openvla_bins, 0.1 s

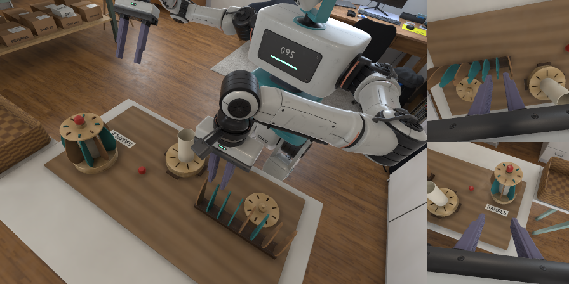R -278 -279 705, -28 93 23, -94 -32 14, 56. L 12 94 535, -12 66 74, -84 -46 28, 24. Base. Camera 656, 11 -66 -75

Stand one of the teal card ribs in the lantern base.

128 128 128 128 128 128 111 126 130 131 128 127 126 47 128 128 128
